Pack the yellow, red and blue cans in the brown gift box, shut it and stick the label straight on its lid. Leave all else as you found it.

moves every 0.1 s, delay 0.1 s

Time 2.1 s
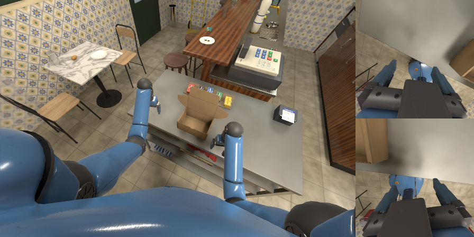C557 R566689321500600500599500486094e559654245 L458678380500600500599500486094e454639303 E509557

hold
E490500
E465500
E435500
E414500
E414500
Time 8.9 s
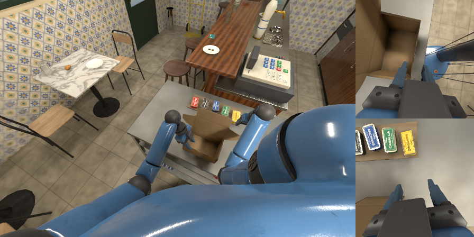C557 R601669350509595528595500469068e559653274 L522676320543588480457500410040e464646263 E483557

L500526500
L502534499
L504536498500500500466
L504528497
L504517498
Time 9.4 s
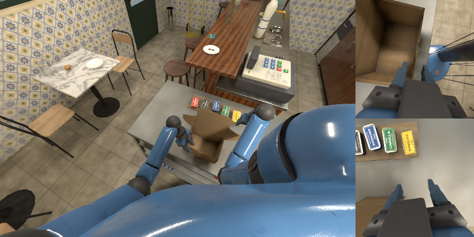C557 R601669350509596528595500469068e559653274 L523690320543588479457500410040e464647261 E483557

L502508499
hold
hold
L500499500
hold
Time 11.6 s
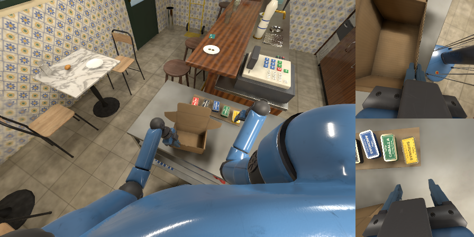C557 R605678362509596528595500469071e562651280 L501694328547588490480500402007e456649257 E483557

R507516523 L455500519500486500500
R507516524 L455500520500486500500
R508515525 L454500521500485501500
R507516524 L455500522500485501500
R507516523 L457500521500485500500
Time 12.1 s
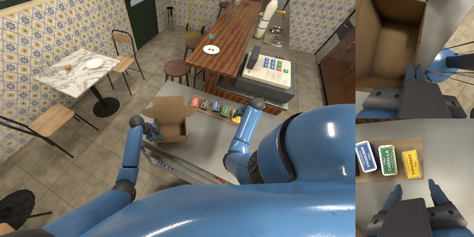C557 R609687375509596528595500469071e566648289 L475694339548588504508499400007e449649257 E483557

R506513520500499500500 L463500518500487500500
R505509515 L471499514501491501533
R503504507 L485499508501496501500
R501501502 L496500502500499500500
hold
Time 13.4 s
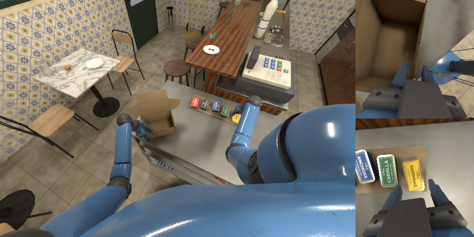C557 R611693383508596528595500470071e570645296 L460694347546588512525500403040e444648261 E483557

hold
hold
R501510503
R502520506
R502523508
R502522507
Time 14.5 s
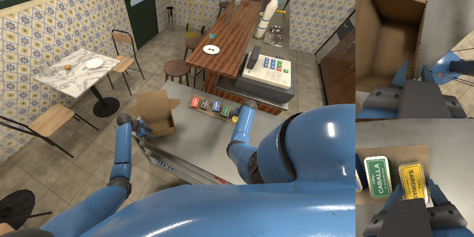C557 R612705387509596528595499470061e571643300 L460694347546588512525500403040e444648261 E483557

hold
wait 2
R499486497 L497487499
R495474493 L492473499
R483471491500497500500 L484465500501500499500
R469474490500495500500 L475463501500500498500
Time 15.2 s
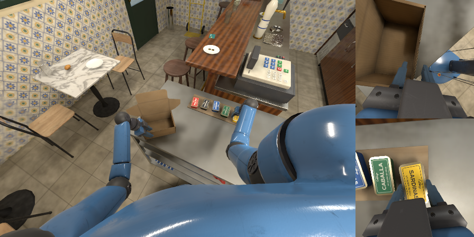C557 R611700386509596528595499470057e570644298 L459688346546588512525500403040e443648261 E483557

R458480491500493500500 L464469504500501496500
R450488493500491501500 L456477508501501494500
R447492493500491501500 L454482510502500494500
R447493493500491500500 L455482510502500494500
R447493493500491500500 L456483513502500492500
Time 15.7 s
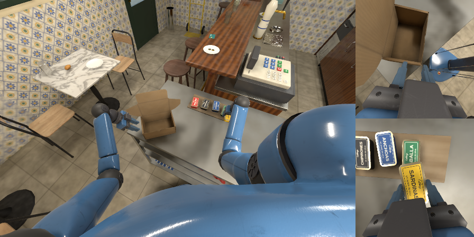C557 R589690381505596529599500483057e561649289 L439673349553583514525500403040e434643268 E483557

R448492492500491501500 L458485519502500491500
R450492493500491501500 L465491527502500492500
R451493494500491500500 L473498534502500494500
R450493494500491500500 L483503535501500495500
R449492493500490501500 L491505532501499496500
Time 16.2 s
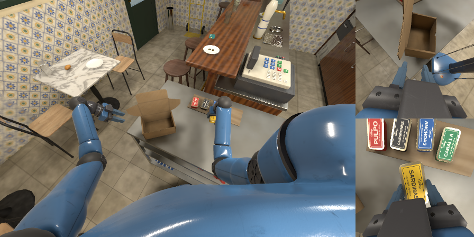C557 R560686377501596530600499500057e553651283 L418667362566574516524500403040e418629283 E483557

R449492493500489501500 L497504519501499498500
R448493492500488501500 L501501506
R447493492500489500500 L501500500
R447494492500492500500
R447495493500495501500
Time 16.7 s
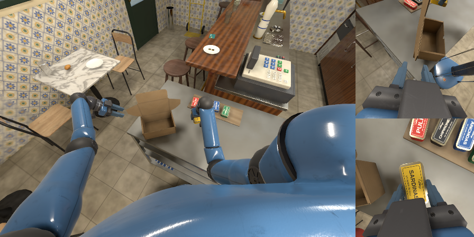C557 R531682372495596529598499521057e547652281 L415668371569571517525500403040e413618291 E483557

R448496494
R448497495
R448498495
R448498495
R448499494
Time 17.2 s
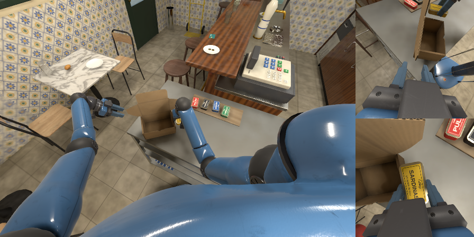C557 R502681369493596528597500525057e539650284 L415669371568571517525500403040e414619291 E483557

R448500494
R448500495
R455500496
R465500497
R480499497
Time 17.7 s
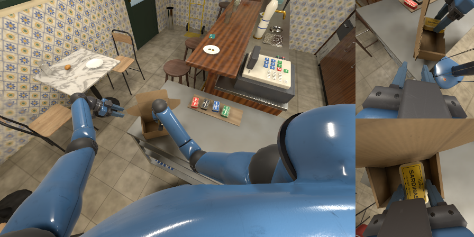C557 R474681366493596529597500525057e527646290 L415669371568571517525500403040e414619291 E483557

hold
R500499500
R501499500
R501500500
R500510500 L500500500
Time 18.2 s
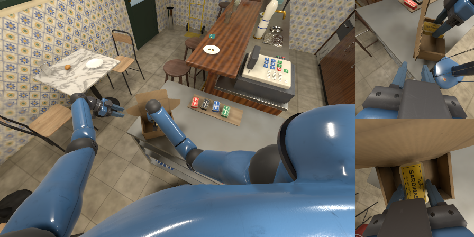C557 R468681365493596528597500525057e524645291 L415668371568571517525500403040e413619291 E483557

R500522501
R500534501
R500541501
R500539501
R500530501
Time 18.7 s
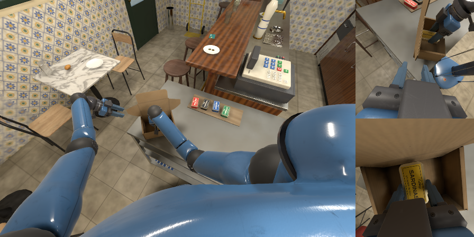C557 R468695366493596528597500525057e525646290 L415669371568571517525500403040e414619291 E483557

R500520500
R500512500500500500515
R500506500
hold
hold
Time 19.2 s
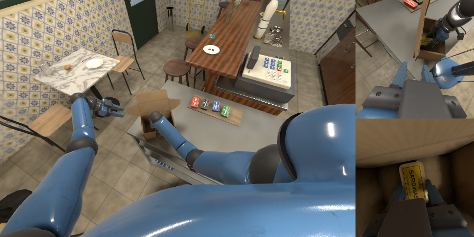C557 R468706366493596528597500525057e525645290 L415669371568571517525500403040e414619291 E483557

hold
hold
hold
hold
R501487497
R502473495
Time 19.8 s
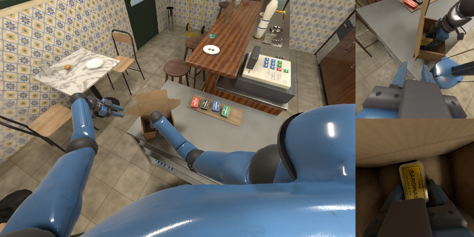C557 R468706366493596528597500525072e525645290 L415669371568571517525500403040e414619291 E483557

R505461494
R511455493
R522458495
R533466499
R542477504
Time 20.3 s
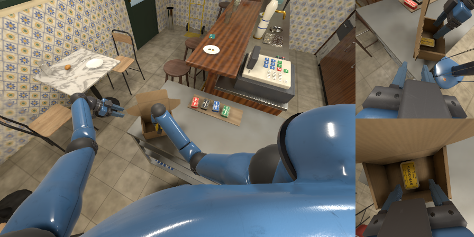C557 R476684364492596529597500525072e529647287 L415669371568571517525500403040e414619291 E483557

R548488507
R550495509
R550499510
R549502513
R547503518500501500497
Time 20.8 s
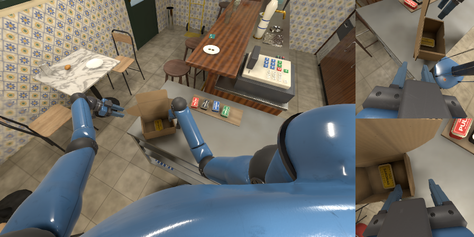C557 R502679368492596528597500525072e538650284 L415669371568571517525500403040e413618291 E483557

R543505525501504499500
R538507531501508499500
R532509537501513500500
R527511542501515500500
R522512545501515499500
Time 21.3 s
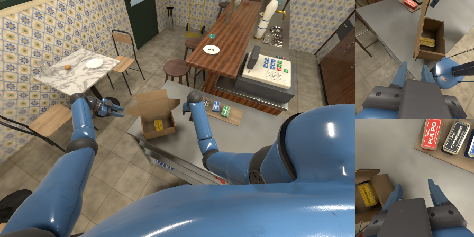C557 R523683385496595530599500511069e543649291 L415669371568571517525500403040e413619291 E483557

R519512546502515499500
R517513546502515500500
R517512545501515500500
R514510538501513500500
R510507529502510500500
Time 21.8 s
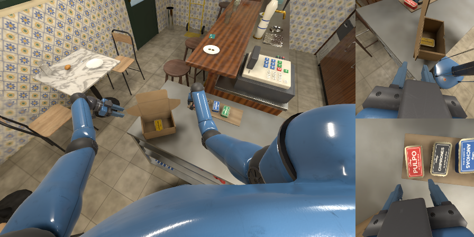C557 R534691410506595531598500483069e543638311 L415669371568571517525500403040e414619291 E483557

R505503515
R501500504
R499500500500501500500
R499499499
hold
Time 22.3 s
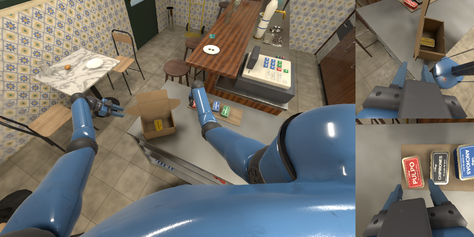C557 R536692416508595531597500476069e543633319 L415669371568571517525500403040e414619291 E483557

hold
hold
R500500500
R501505502
R501515505
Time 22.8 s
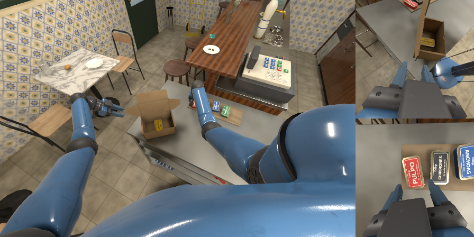C557 R536693416508595531597500476069e542633318 L415669371568571517525500403040e414619291 E483557

R502522507500499500500
R502523509
R502519507
R502513505
R501507502
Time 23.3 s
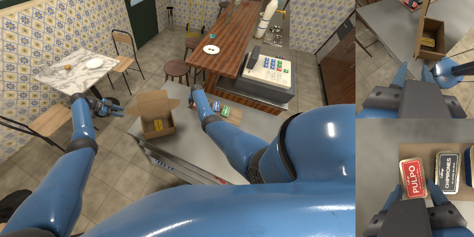C557 R537704420508595531597500476069e542627324 L415669371568571517525500403040e414619291 E483557

R500502500
hold
hold
R500500500500500500476
hold
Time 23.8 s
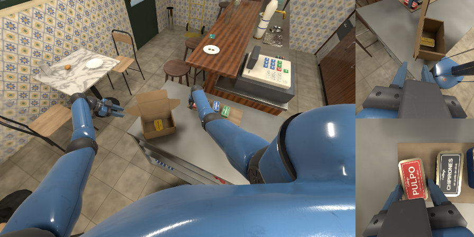C557 R537705420507595531597500476069e542626326 L415669371568571517525500403040e414619291 E483557

hold
hold
hold
hold
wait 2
R499486496
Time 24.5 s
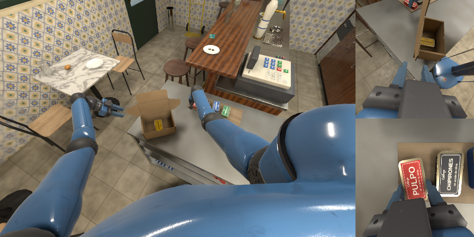C557 R537705420507595531597500476057e542625326 L415669371568571517525500403040e414619291 E483557

R497473490
R494470480500497500500
R491472470500494500500
R487477461500490500500
R484483456500487500500
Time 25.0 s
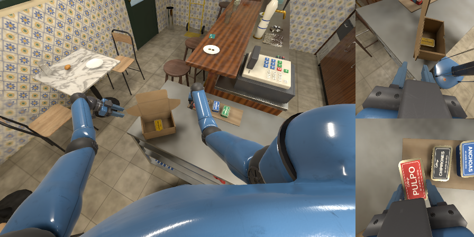C557 R533692410505595532599500483057e543636314 L415669371568571517525500403040e414618291 E483557

R483487452500485500500
R482487451500485500500
R477487452500484500500
R472488454500483500500
R466490459499485500500
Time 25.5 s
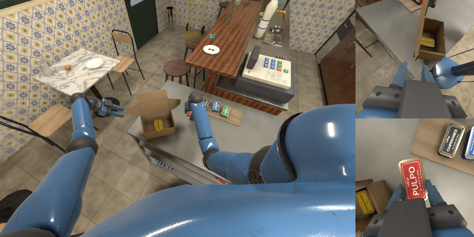C557 R523684384496594533599500512057e544648291 L415669371568571517525500403040e413618291 E483557

R460492464499489500500
R454494471500494500500
R450496478500498500500
R448498484
R447499489
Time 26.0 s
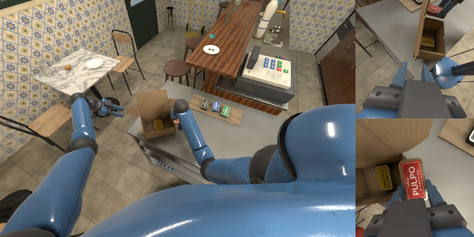C557 R499681367492595531597500525057e540651282 L415669371568571517525500403040e414619291 E483557

R446500492
R448500494
R456500495
R466500496
R482499498
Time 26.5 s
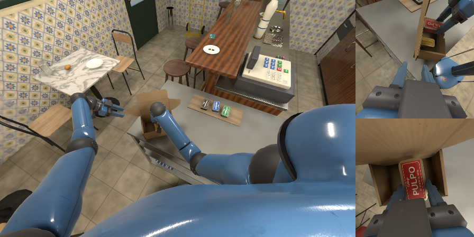C557 R472681363493595531597499525057e529647287 L415669371568571517525500403040e414619291 E483557

hold
hold
hold
hold
hold
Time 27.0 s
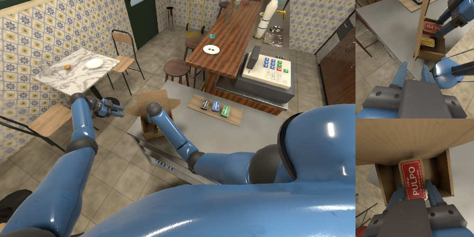C557 R469681363492595531597500525057e526646288 L415669371568571517525500403040e413619291 E483557

R500510500
R500522501
R500530501
R500532501
R501528501
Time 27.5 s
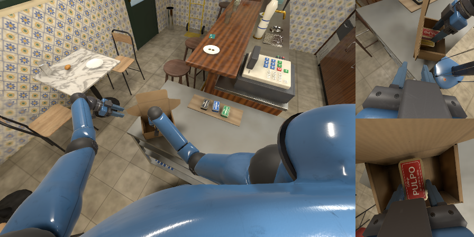C557 R469692363492595531597500525057e527647287 L415669371568571517525500403040e414619291 E483557

R501521501
R500513500
R500508499500500500515
R500504499
R500501500
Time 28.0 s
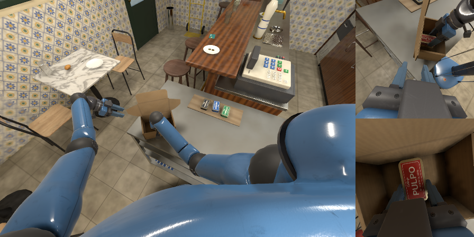C557 R469701364492595531597500525057e528647286 L415669371568571517525500403040e414619291 E483557

hold
hold
hold
R501486497
R504472494
R512462492
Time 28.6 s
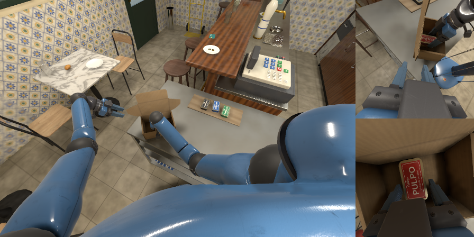C557 R469699363492595531597500525072e528647286 L415669371568571517525500403040e414619291 E483557

R521459493
R534466498
R545477503
R551488507
R552497510
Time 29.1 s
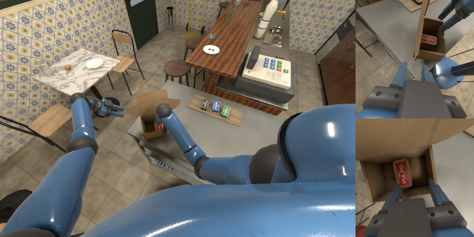C557 R484680362492595531597500525072e534650283 L415669371568571517525500403040e414619291 E483557

R552500511
R552501511
R552502513
R551503517501501499496
R549505520501505500500
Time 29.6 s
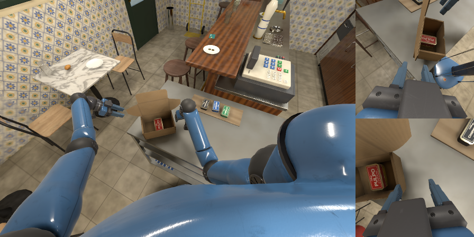C557 R513680368492595531597500525072e544652280 L415669371568571517525500403040e414619291 E483557

R548507522501510500500
R547508525502512499500
R546509528502512499500
R545510528502512500500
R544510528502512500500
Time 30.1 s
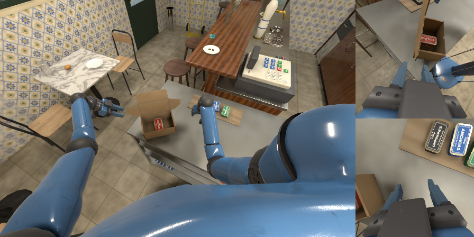C557 R539684382497594534600500509068e548651285 L415669371568571517525500403040e414619291 E483557

R545510529502512499500
R545509529502512499500
R545509529502512500500
R543509528502512500500
R537508524502510499500
